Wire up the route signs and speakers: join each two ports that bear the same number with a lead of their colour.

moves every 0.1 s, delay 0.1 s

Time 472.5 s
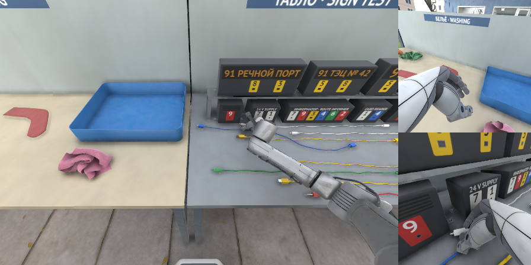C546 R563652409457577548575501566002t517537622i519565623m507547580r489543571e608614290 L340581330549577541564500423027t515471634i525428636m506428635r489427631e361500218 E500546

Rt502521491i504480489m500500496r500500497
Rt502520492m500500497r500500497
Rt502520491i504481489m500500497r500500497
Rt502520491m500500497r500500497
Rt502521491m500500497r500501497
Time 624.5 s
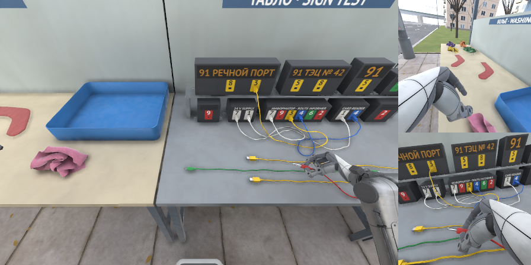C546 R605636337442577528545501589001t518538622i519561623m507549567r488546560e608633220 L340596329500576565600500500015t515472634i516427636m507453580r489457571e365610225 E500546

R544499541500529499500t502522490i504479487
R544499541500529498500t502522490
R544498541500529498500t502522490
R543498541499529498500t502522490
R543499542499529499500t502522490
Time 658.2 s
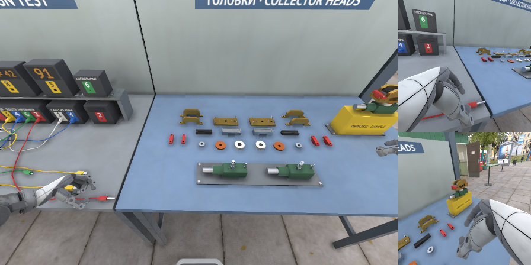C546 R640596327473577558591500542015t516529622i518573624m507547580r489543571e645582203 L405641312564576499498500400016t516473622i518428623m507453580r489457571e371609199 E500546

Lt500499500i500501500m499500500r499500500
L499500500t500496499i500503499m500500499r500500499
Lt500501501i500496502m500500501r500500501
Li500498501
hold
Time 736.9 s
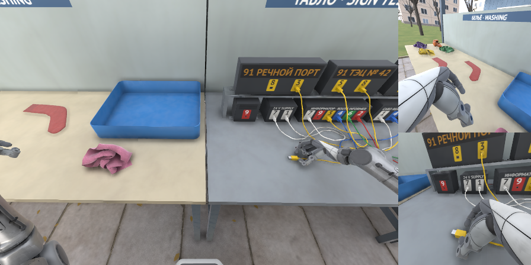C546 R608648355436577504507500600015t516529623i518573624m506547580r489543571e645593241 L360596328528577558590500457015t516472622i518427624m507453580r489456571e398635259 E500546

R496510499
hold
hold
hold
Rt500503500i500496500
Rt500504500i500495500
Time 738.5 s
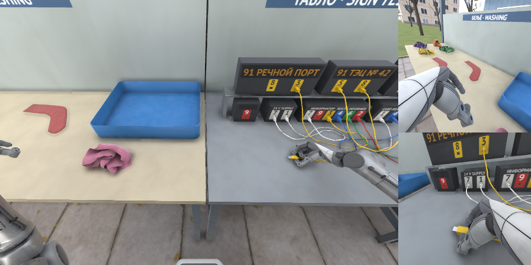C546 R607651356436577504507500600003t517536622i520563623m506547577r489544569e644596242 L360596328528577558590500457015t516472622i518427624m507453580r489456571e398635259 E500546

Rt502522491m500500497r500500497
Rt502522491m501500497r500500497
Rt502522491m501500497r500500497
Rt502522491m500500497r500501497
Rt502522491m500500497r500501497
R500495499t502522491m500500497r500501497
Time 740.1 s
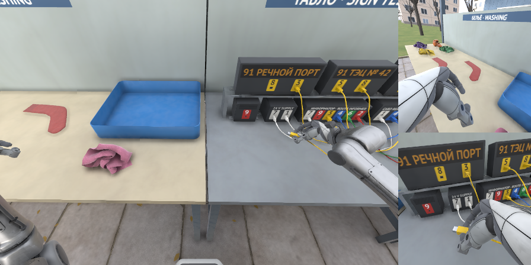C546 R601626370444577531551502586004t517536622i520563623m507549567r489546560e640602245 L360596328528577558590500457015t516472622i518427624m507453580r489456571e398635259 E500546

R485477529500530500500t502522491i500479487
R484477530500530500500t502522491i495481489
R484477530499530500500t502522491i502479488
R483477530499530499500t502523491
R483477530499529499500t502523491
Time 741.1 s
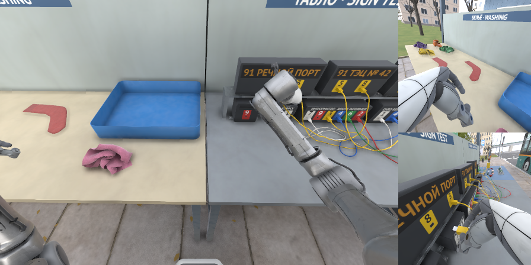C546 R589604403497578563600504500003t517536622i519563623m507549567r489546560e598610300 L360596328528577558590500457015t516472622i518427624m507453580r489456571e399635258 E500546

R498502526t502523490
R500505524500502500500t502523490
R501505521t502523490
R500504513t502523490
R500502505t502523490
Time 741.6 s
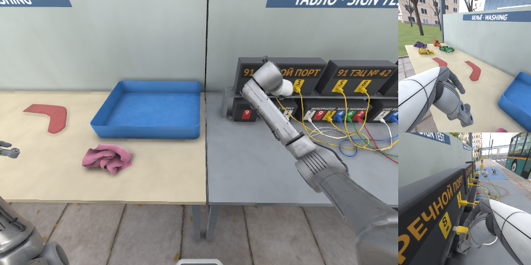C546 R589605416502579562600503492003t517536622i519563623m507549567r489546560e588603311 L360596328528577558590500457015t516472622i518427624m507453580r489456571e399635258 E500546

Rt502520492i504481490
Rt501514495i502486493r500501500
Rt501510497i502490496
Rt501510496
Rt501510496i502490495
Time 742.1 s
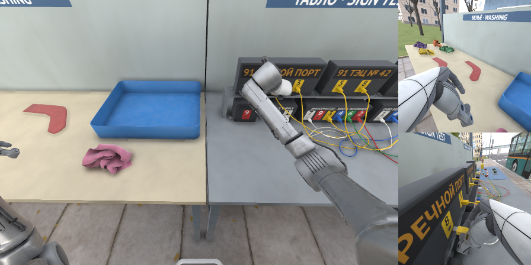C546 R588606416502578562600503493004t517536622i519564624m507549567r489547560e588603311 L360596328528577558590500457015t516472622i518427624m507453580r489456571e399635258 E500546

R502500498t501511497
Rt501511497
hold
hold
R501499502499498499500
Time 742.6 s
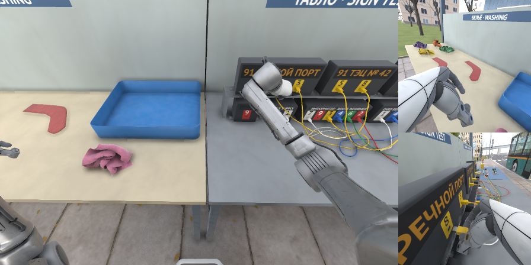C546 R589606416502578562600503493004t517536622i519564624m507549567r489547560e588603311 L360596328528577558590500457015t516472622i518427624m507453580r489456571e399635258 E500546

R502498505498497498500
R502498506498498498500
R501498505
R500499505
R501499504e499494505
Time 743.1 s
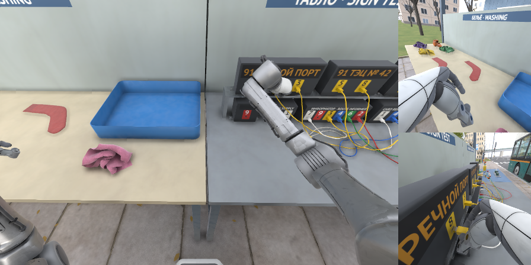C546 R589606419502580560600500496004t517536622i519564624m507549567r489547560e588601313 L360596328528577558590500457015t516472622i518427624m507453580r489456571e399635258 E500546

R501499502e500495504
Rt501513495i502488494r500499501
Rt502515495i503485493
Rt501518493i503483491
Rt502523491i504479488m500500501
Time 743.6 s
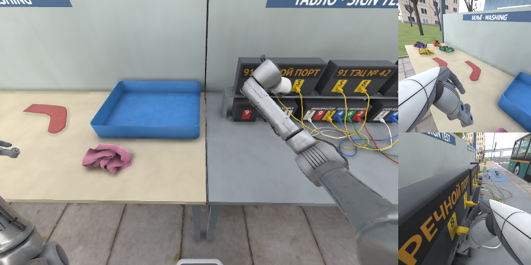C546 R589606420502580560600500496004t517536622i519563623m507549567r489546560e588599314 L360596328528577558590500457015t516472622i518427624m507453580r489456571e399635258 E500546

R501499501500500501500t504532484i507471480
R501500501501501502500t504533484i507471479
R501500502t504533484i507470479
R500500503501501501500t504533483
R500500507t504533483
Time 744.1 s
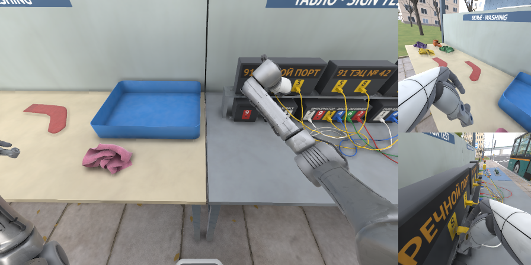C546 R589606421501579561600502495003t517537622i519564623m507549568r489546561e588600314 L360596328528577558590500457015t516472622i518427624m507453580r489456571e399635258 E500546

R499500510t504533483
R499499512t504533483
R499500514t504532484
Rt504532483i507469478
Rt504533484i507470479
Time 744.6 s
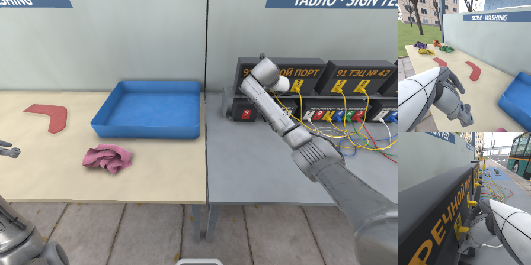C545 R589606425502579561600502494003t517537622i519564623m507549568r489546561e585597317 L360596328528577558590500457015t516472622i518427624m507453580r489456571e399635259 E500546

Rt504533484
Rt504533484
Rt504533484
Rt504533484
Rt503525489i505476486
R500500503t501509497i502491496
R501498499t500499500i500500501
R501493494i500501500
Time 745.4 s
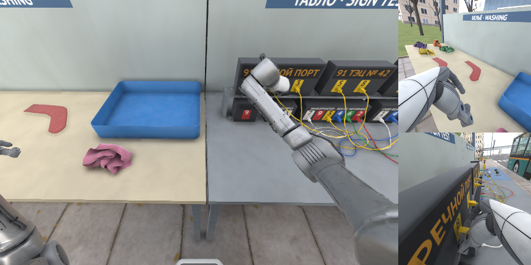C546 R589606424502579561600502494004t517536622i519564623m507549568r489546561e585597317 L360596328528577558590500457015t516472622i518427624m507453580r489456571e399635259 E500546

R500486488t500499500i500501500
R500478478t500499500i500500499
R500474470t500497500i500502499e513503493
R501476465t499496500i499505500m500499505r500498504
R501479466m500499506r500499506
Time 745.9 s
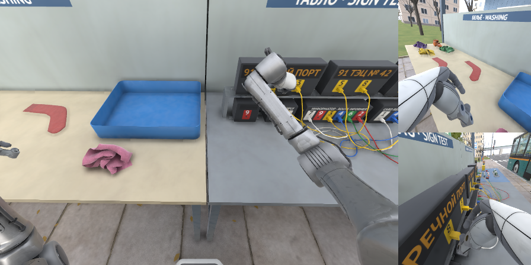C546 R589597414501579562600502495008t517533622i519567623m507549568r489546561e589599313 L360596327528577558590500457015t516472622i518427624m507453580r489456571e399635258 E500546

R501484472m500500506r500499506
R500489481i500501500m500500506r500499506
R500495490m500499505r500499505
R500498496m500500502
Rm500500502
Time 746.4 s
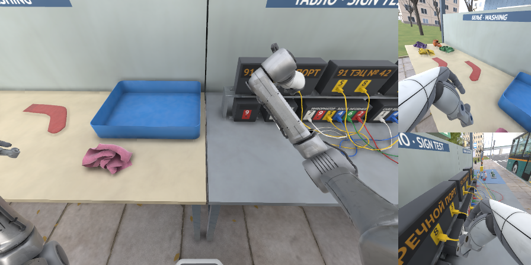C546 R589591404501579561600503494012t516531622i518571624m507547578r489544571e593602310 L360596328528577558590500457015t516472622i518427624m507453580r489456571e399635258 E500546

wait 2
R503500497500499500500m500499501
R508501495498497500500
R517503491496495500500
R525504487495493500500
R532504481494490499500
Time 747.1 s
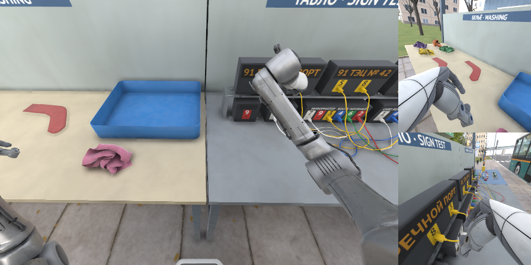C546 R592592402499581559600502498011t516531622i518571624m507547580r489544571e596602308 L360596328528577558590500457015t516472622i518427624m507453580r489456571e399635258 E500546

R538503475493487498500
R543501469492484496500
R546497463491481494500e540502464
R547494457491478492500e542500459
R546500458490475495500e541499454
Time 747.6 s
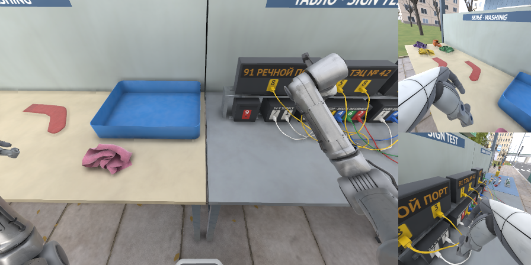C546 R611593388491589546597498524011t516531622i518571624m507547580r489544571e614605293 L360596328528577558590500457015t516472622i518427624m507453580r489456571e399635258 E500546

R545513467491474502500e533501454
R544523476494475510500
R543523477500476514500
R544513473506477514500e519504453
R546502466512479513500e520501448
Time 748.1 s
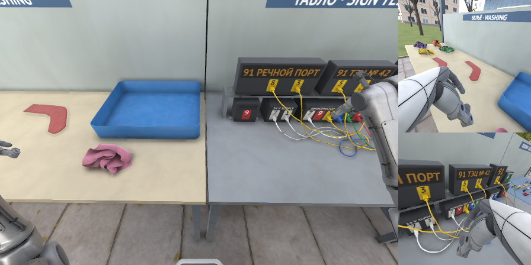C546 R633601370467591527576508565011t516531622i518571624m507547580r489544571e630606269 L360596328528577558590500457015t516472622i518427624m507453580r489456571e398635258 E500546

R546500455514485509500e518500441
R541504446511492503500e514500435
R534506441508496498500e510497433
R529503441506497496500e508491434
R526497442505497495500e507484437
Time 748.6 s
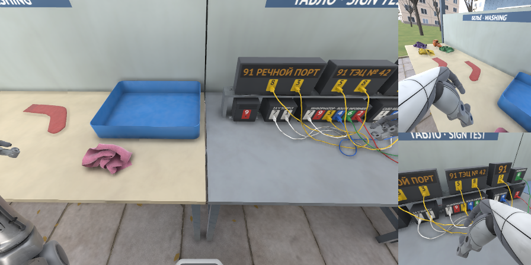C546 R654602347451581533556501583011t516531622i518571624m507547580r489544571e638606237 L360595328528577558590500457015t516472622i518427624m507453580r489456571e398635259 E500546

R522491444505496494500e506479440
R513489447504496496500e503477443
R498491449502495499500e499477446
R484494452500494503500e495477449
R477494454499493505500e493476452
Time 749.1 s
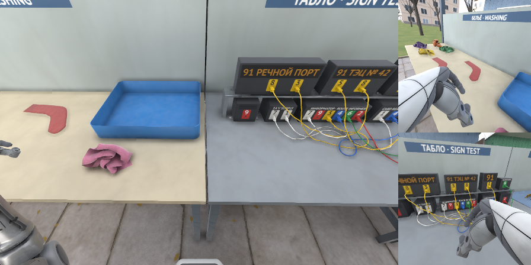C546 R663599318455582536550490586011t516531622i518571624m507547580r489544571e639596204 L360596328528577558590500457015t516472622i518427624m507453580r489456571e398635259 E500546

R475493458498493505500e493474456
R476492462498494504500e493473462
R477491467498494504500e492474466
R477491470498495504500e492475471
R479491474498496504500e492478475
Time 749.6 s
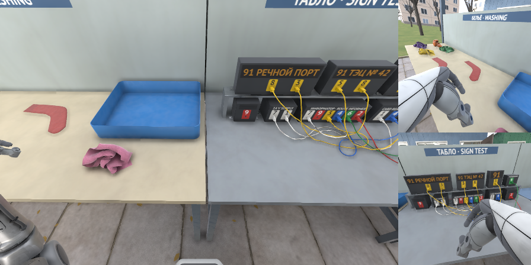C546 R651595297446579529541495591011t516531622i518571624m507547580r489544571e635582181 L360596329528577558590500457015t516472622i518427624m507453580r489456571e398635259 E500546

R481492479498496504500e494479480
R484493483498496503500e495481484
R487494487499497502500e496485489
R491496490499498502500e497490493
R494498494e498494495
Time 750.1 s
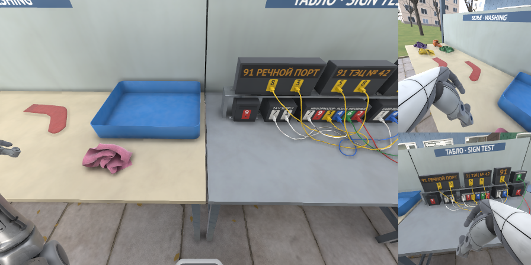C546 R642591287441577523536499593011t516531622i518571624m507547580r489544571e631572171 L360596329528577558590500457015t516472622i518427624m507453580r489456571e398635259 E500546

R497498497
hold
hold
hold
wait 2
R499500499
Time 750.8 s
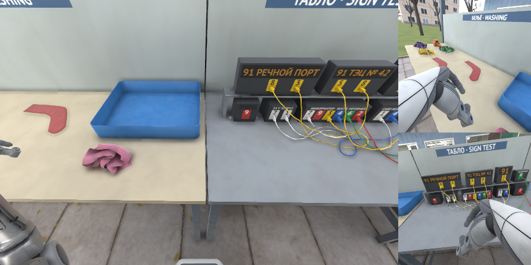C546 R640591285440577522535500594011t516531622i518571624m507547580r489544571e631570169 L360596329528577558590500457015t516472622i518427624m507453580r489456571e398635259 E500546

hold
R499499499
hold
R499499499
hold
B500497501
B500492502
B501487503
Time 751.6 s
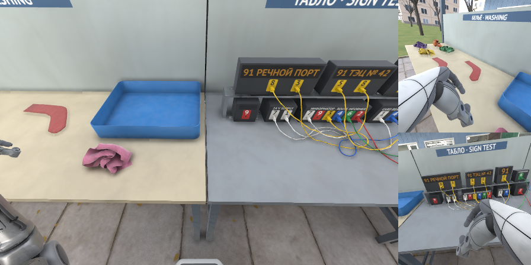C546 R640590285440577522535500594011t516531622i518571624m507547580r489544571e631570169 L360596329528577558590500457015t516472622i518427624m507453580r489456571e399635259 E500546

B501483504
B501478505
B501473506
B502469507
B502464509
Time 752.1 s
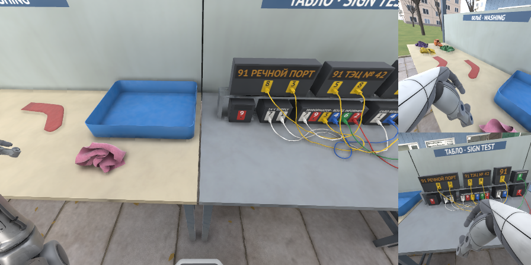C546 R640591285440577522535500594011t516531622i518571624m507547580r489544571e630570169 L360596329528577558590500457015t516472622i518427624m507453580r489456571e397635259 E500546

B503460510
B503456510
B503452511
B503448512
B503445513
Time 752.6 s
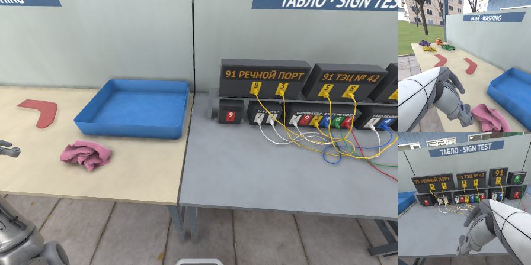C546 R640591285440577522535500594011t516531622i518571624m507547580r489544571e628570169 L360596329528577558590500457015t516472622i518427624m507453580r489456571e396635260 E500546

B503442514
B504438515
B504435515
B504433516
B505431516
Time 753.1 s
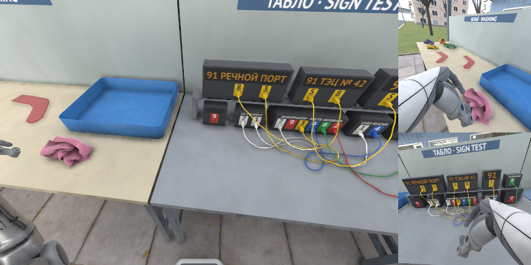C546 R640591285440577522535500594011t516531622i518571624m507547580r489544571e627570169 L360596329528577558590500457015t516472622i518427624m507453580r489456571e395635260 E500546

B505429517
B505427517
B505426518
B505425518
B505424518
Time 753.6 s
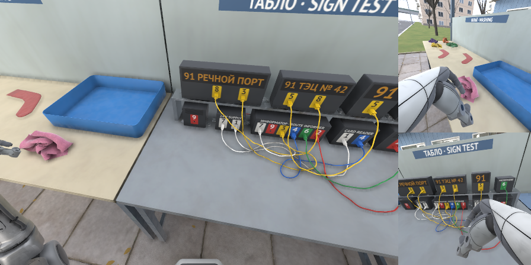C546 R640591285440577522535500594011t516531622i518571624m507547580r489544571e627570168 L360596329528577558590500457015t516472622i518427624m507453580r489456571e395635260 E500546

B505423518
B505423518
B505423518
B505424518
B505424518
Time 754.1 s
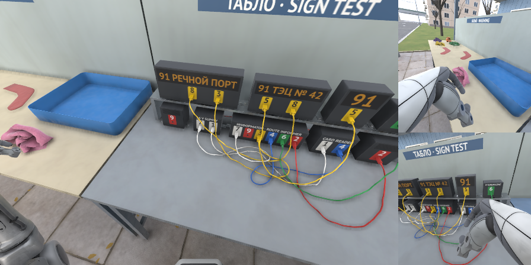C546 R640591285440577522535500594011t516531622i518571624m507547580r489544571e626570168 L360596329528577558590500457015t516472622i518427624m507453580r489456571e394635260 E500546

B505426518
B505427517
B505429517
B504430516
B504432516
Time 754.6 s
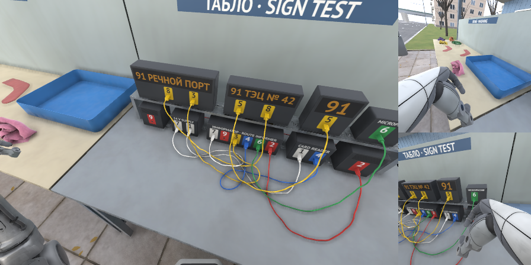C546 R640591285440577522535500594011t516531622i518571624m507547580r489544571e627570168 L360596329528577558590500457015t516472622i518427624m507453580r489456571e395635260 E500546

B504435515
B504438515
B504441514
B504445513
B503448512
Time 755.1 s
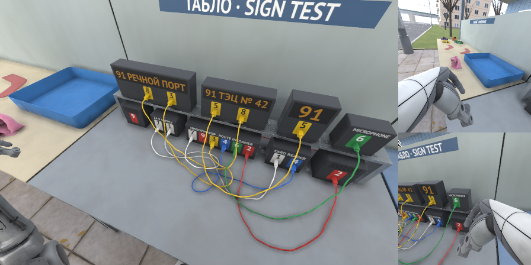C546 R640591285440577522535500594011t516531622i518571624m507547580r489544571e627570169 L360596329528577558590500457015t516472622i518427624m507453580r489456571e395635260 E500546

B503451512
B503455511
B502460510
B502464508
B502468507
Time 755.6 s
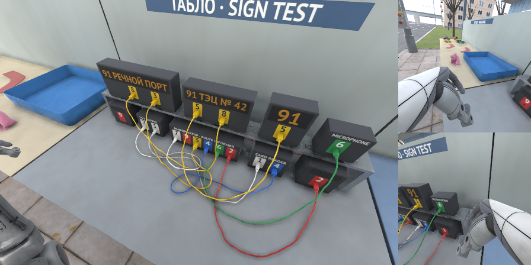C546 R640591285440577522535500594011t516531622i518571624m507547580r489544571e628570169 L360596328528577558590500457015t516472622i518427624m507453580r489456571e396635259 E500546

B502472506
B501477506
B501482505
B500487503
B500491502
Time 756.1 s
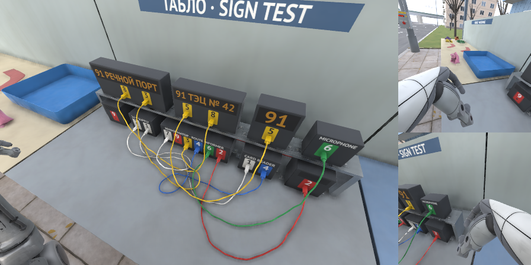C546 R640591285440577522535500594011t516531622i518571624m507547580r489544571e629570169 L360595329528577558590500457015t516472622i518427624m507453580r489456571e397635259 E500546

hold
hold
hold
R505503506500499499500t500499500i500501500e505510510
R514508515499498498500e511521523
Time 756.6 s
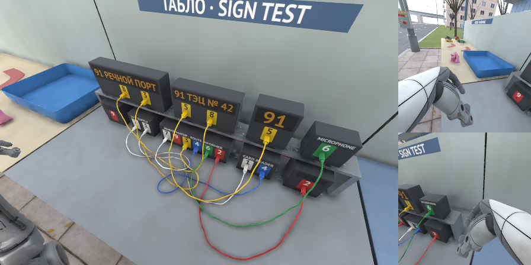C546 R640591285440577522535500594011t516531622i518571624m507547580r489544571e631570169 L360596329528577558590500457015t516472622i518427624m507453580r489456571e399635259 E500546

R523514526499496496500e517528538
R528518535499494495500e522518544
R526521542499493495500e525505547
R522522546499493496500
R516523550499492497500
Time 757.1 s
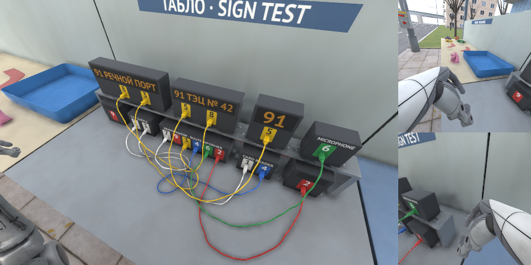C546 R652600302443581515525500597013t516530622i518572624m507547580r489544571e640579188 L360596329528577558590500457015t516472622i518427624m507453580r489456571e398635259 E500546

R511523553500492498500
R508523554501492498500
R507523553501492499500
R507522551501492499500
R507519547501493499500
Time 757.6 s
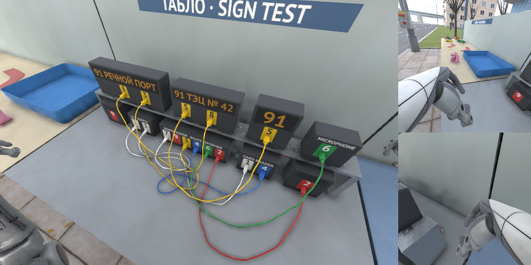C546 R658613330442581505509501600013t516530622i518572624m507547580r489544571e650580219 L360596328528577558590500457015t516472622i518427624m507453580r489456571e398635259 E500546

R505515536501494498500
R502509523500496498500
R500504510
hold
R499499499
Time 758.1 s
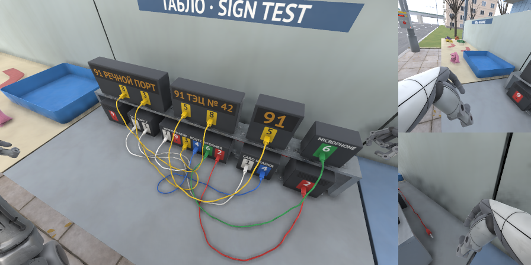C546 R661620343442582500501501600013t516530622i518572624m507547580r489544571e650582241 L360596328528577558590500457015t516472622i518427624m507453580r489456571e398635258 E500546

R499499499501500500500
R499499500
hold
hold
R498498497501496497500
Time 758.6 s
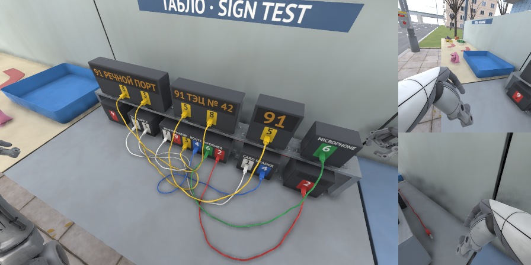C546 R661620343442582500501500600013t516530622i518572624m507547580r489544571e649582241 L360596328528577558590500457015t516472622i518427624m507453580r489456571e398635258 E500546

R497498496501491493500
R495498496502485489500
R493498494502480487500
R493498493503478486500
R493497493503477485500
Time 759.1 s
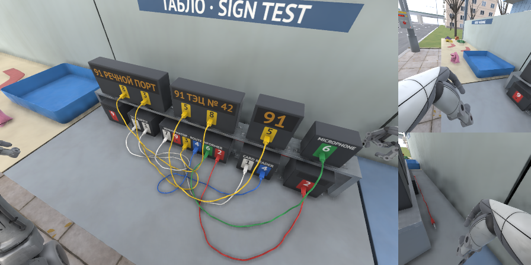C546 R659620341458590491476499597013t516530622i518572624m507547580r489544571e650581244 L360596328528577558590500457015t516472622i518427624m507453580r489456571e398635259 E500546

R492497492503477484500
R492498492502477484500
R492499492502477485500
R492498492503477485500
R492499491503478485500
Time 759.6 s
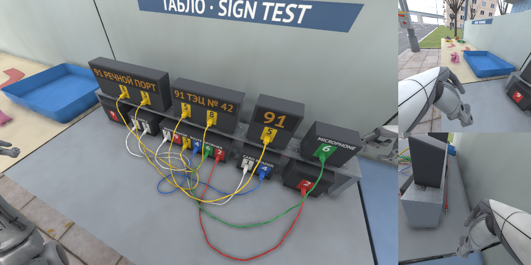C546 R657620337491598485439507579013t516530622i518572624m507547580r489544571e651577246 L360596328528577558590500457015t516472622i518427624m507453580r489456571e398635259 E500546

R493499491502479486500
R494499493501483490500
R496499496501489493500
R498499497501495496500
R499499498
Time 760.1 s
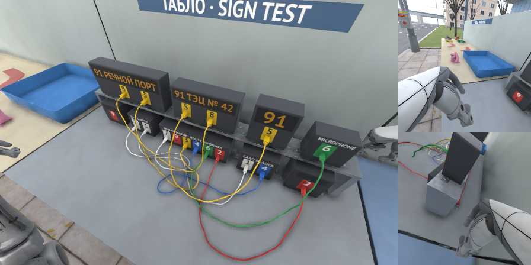C546 R656620334515598489421519558013t516530622i518572624m507547580r489544571e652574244 L360596328528577558590500457015t516472622i518427624m507453580r489456571e398635258 E500546

hold
hold
Rt500502501i499504502m500500501
Rt502514504i499521506m499503519r500499507
Rt507543499i501556500m497530549r498508537
Rt512565484i507568486m497586548r495553558
